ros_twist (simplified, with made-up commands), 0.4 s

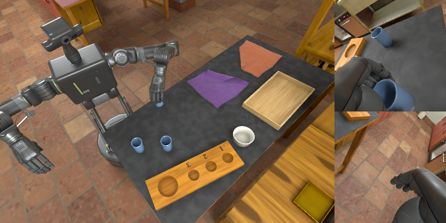R 438 -295 177, 0 0 -100, 97 25 0, 96, tips 15 -12 123, 21 106 124, 4 106 125, -13 107 122, -28 104 102. L 362 290 116, 0 0 -100, -64 77 0, 44, tips 16 -17 124, 21 -75 125, 4 -77 126, -13 -69 121, -27 -71 109. Base. Camera 1000 88 892, -54 21 -81, 49 87 -10

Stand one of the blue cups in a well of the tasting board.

right_twist: {linear: {x: 0.001, y: 0.000, z: 0.001}, angular: {x: 0.00, y: 0.00, z: 0.00}}
right_gripper: {position: 0.096}
right_thumb: {thumb_x: 0.000, thumb_y: 0.000, thumb_z: 0.000}
right_index: {index_x: 0.000, index_y: 0.000, index_z: 0.000}
right_middle: {middle_x: 0.000, middle_y: 0.000, middle_z: 0.000}
right_ring: {ring_x: 0.000, ring_y: 0.000, ring_z: 0.000}
right_little: {little_x: 0.000, little_y: 0.000, little_z: 0.000}
left_twist: {linear: {x: 0.061, y: 0.022, z: 0.119}, angular: {x: 0.00, y: 0.00, z: 0.27}}
left_gripper: {position: 0.030}
left_thumb: {thumb_x: -0.001, thumb_y: 0.014, thumb_z: 0.003}
left_index: {index_x: 0.001, index_y: -0.009, index_z: 0.002}
left_middle: {middle_x: -0.001, middle_y: -0.003, middle_z: 0.001}
left_ring: {ring_x: 0.000, ring_y: -0.002, ring_z: 0.001}
left_little: {little_x: 0.000, little_y: 0.000, little_z: 0.000}
cmd_vel: {linear: {x: 0.000, y: 0.000}, angular: {z: 0.000}}
